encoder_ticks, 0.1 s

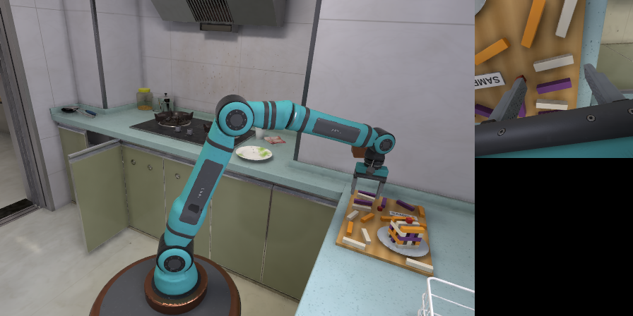R joints 59 15 88 0 76 -66, 453 -638 471, 0 0 -100, -13 99 0, 83. Base. Camera -697 -561 1030, 85 36 -39, 41 -91 6
2714,2223,3049,2051,2918,1295,83,0,0,2048

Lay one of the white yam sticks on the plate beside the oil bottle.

2713,2226,3060,2049,2904,1291,83,0,0,2048
